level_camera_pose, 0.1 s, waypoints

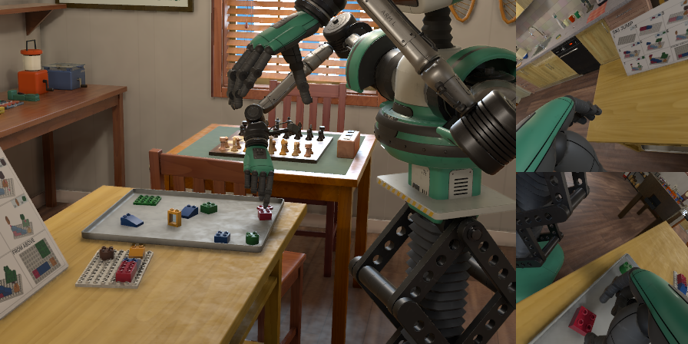R 26 581 1875, -2 100 0, 15 1 -99, 29, tips 15 17 124, 15 77 125, 6 44 74, -9 40 66, -21 39 60. L 24 196 1166, 0 100 0, 96 0 28, 96, tips 15 12 123, 21 -106 124, 4 -106 125, -13 -107 122, -28 -104 102. Base. Camera 637, 0 26 97, 100 -2 0
R506645719498600500515501401029t500500500i500500500m500500500r500500500l500500500 L506549542500600500596500528096t500500500i500500500m500500500r500500500l500500500 B500500500

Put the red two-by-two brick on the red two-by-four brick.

R507646719499600501516501401029t500501500l500501500
